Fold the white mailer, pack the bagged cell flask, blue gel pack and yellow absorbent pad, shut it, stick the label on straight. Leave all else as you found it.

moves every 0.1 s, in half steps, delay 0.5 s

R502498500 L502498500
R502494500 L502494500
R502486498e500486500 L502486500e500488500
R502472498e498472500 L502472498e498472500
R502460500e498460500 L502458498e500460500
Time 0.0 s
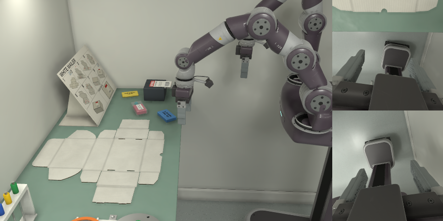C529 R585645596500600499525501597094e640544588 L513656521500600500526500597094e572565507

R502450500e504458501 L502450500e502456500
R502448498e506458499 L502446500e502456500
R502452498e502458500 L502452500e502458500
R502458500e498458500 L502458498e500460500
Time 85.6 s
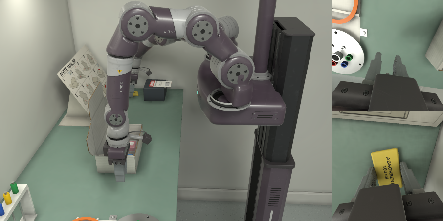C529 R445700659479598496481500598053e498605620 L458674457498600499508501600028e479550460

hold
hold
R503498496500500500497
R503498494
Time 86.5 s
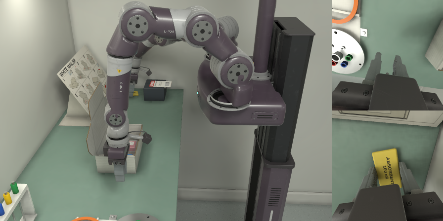C529 R445700659479598496481500598049e498605620 L458674457498600499508501600028e479550460

R502456490
R503412482
R505388472
R507392459500500498500
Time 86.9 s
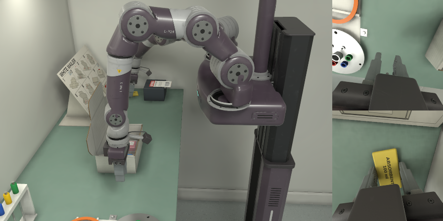C529 R445700658479598496481500598049e497604620 L458674457498600499508501600028e479550460

R511424431501502496500
R516460403499504494500
R518482387499506492500
R519488386499506492500
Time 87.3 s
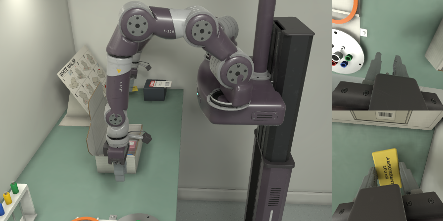C529 R445692657479598496481500598049e496592620 L458674458498600499508501600028e479550460

R521490386499504492500
R521492386499504492500
R521492384499506492500
R521492386499506492500
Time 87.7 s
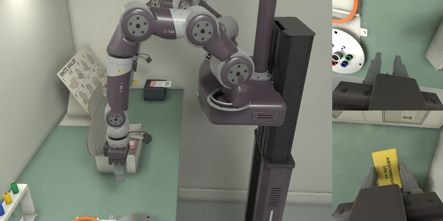C529 R447676641482598497484500599049e494568614 L458674457498600499508501600028e479550460

R521492386499504492500
R519492386499504492500
R517492385501506492500
R514492387501506494500
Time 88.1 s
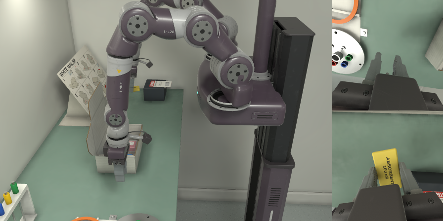C529 R452674617488599499487500599049e491557601 L458674457498600499508501600028e479550460

R507494386498506498500
R496496386498506500500
R490500385498508502500
R488500385497508504500
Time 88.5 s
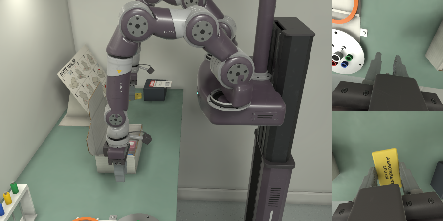C529 R456673593494600500491499600049e488551586 L458674457498600499508501600028e479550460

R486500384497508504500
R486502384497508504500
R486504386499506508500
R486504386498504512500
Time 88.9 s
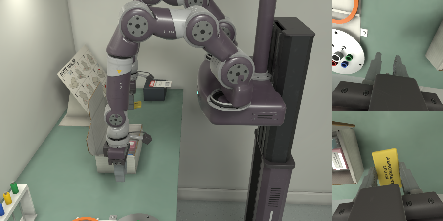C529 R457672569495600501496499600049e486549569 L458674457498600499508501600028e479550460

R486504384498504512500e505514422 Le502502500
R485504384498506514500e509518422
R484506386498506514500
R485506392498504514500
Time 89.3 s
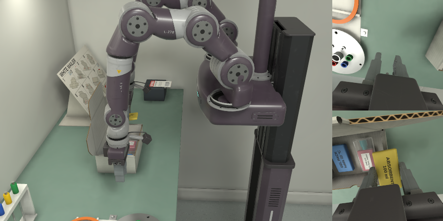C529 R454673545493600501502499600049e486550552 L458674457498600499508501600028e479550460

R492502428498502510500
R499500471
hold
hold
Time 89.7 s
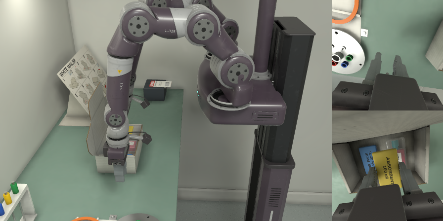C529 R451674521484599502506499600049e488553536 L458675457498600499508501600028e479550460

hold
hold
R500498502
hold
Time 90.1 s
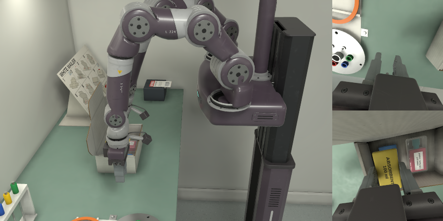C529 R449675508479598502507500600049e492558526 L458675457498600499508501600028e480550460

R501498504
hold
hold
R506530503
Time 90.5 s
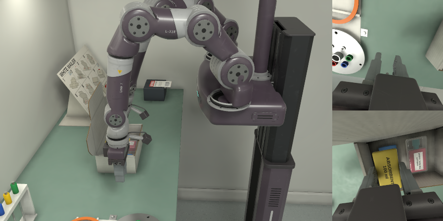C529 R449675508479598501507500600049e492557527 L458675457498600499508501600028e480550460

R505562505
R505576505
R502568502
R502550502
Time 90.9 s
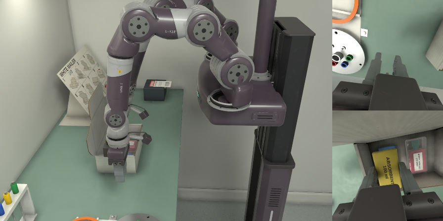C529 R449675509479598501507500600049e492557527 L458675457498600499508501600028e480550460

R502530502
R504516503
R504510501500500500525
hold
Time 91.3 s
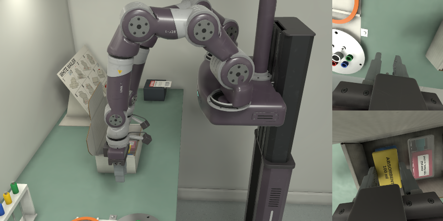C529 R449687509480598502507500600049e489566526 L458675457498600499508501600028e480550460

hold
R502498502
hold
hold
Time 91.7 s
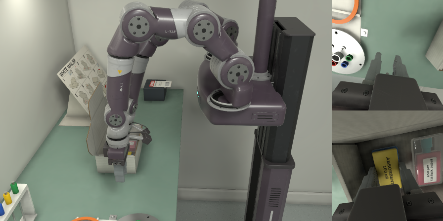C529 R450694509480598501507500600049e488574525 L458674457498600499508501600028e480550460

hold
hold
R504498503
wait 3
R504452503
R505408505500498502492
R514396514496494499500
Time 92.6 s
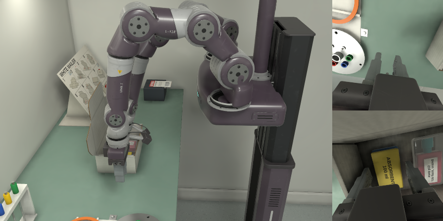C529 R450694509480598502507500600074e488575525 L458675457498600499508501600028e480550460

R520412524492490497500
R515446521494492497500
R506480511
hold
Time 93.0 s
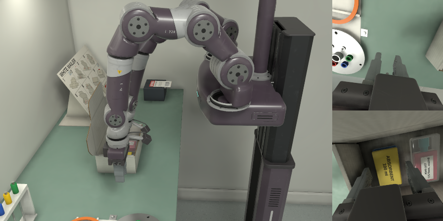C529 R449688509479598501507500600074e489571525 L458675457498600499508501600028e480550460

hold
hold
R506498503500500500476 L503496505
R521496522492490497500 L500480522500500502500
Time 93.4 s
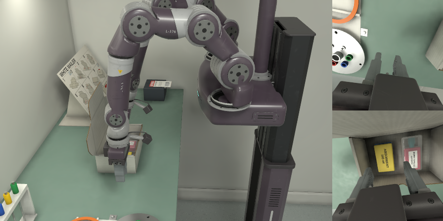C529 R452673513480598496502504600066e492554530 L458674457498600499508501600028e480550460

R535496544485478493500 L497460544501500504500
R541494561483474495476 L495450558501500504497
R551492575479466493500 L493442568503500505500
R563492583473460492483 L494432576503500505500
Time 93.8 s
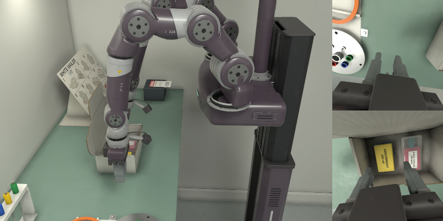C529 R452673513480598497502504600066e491553530 L458675457498600499508501600028e480550460

R566508578473462492500 L493426582503500505500
R556524568479466493500e551552575 L491426582503500505500e520472526
R536522542487478496500e531542546 L487428581505500505500e536452542
R517510517 L491428582505500507497
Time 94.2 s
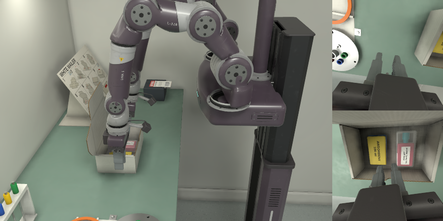C529 R457672522485598487489512599018e492551538 L457667466495600500508500600025e482545466

L491426582505500507500
L491426582503500505500
R504500499 L488424583503500505500
L488426583505500507500
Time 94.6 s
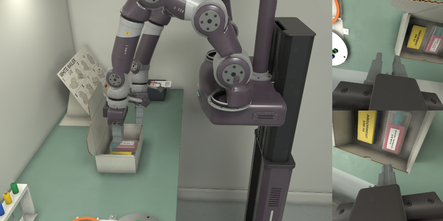C529 R469674537496594466465530589000e504558559 L455651483492600502508499600025e490534476

L465436575505498507500
L437450563507498507497
L411466546507500509500
L399478532506500511500
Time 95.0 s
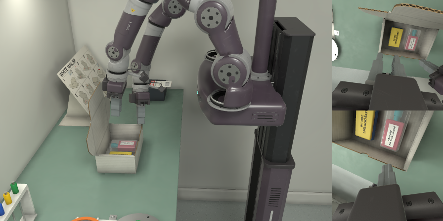C529 R470675538497594466464531588000e506559561 L452636501487599504508497600022e499525483

L428488519
L473494506
hold
hold
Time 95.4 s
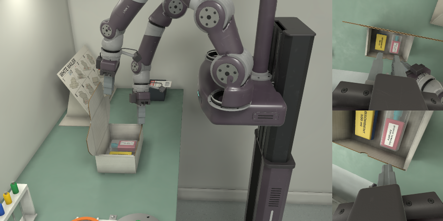C529 R470675538497594466464531588000e506559561 L443624516482598507507494600019e502523488

hold
hold
hold
hold
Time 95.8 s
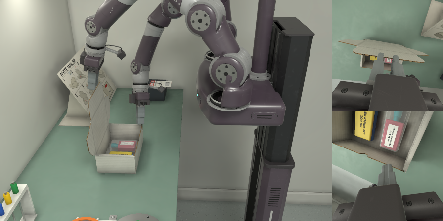C529 R470675538497594466464531588000e506559561 L430622519479597509507492599019e496527490

hold
hold
hold
hold
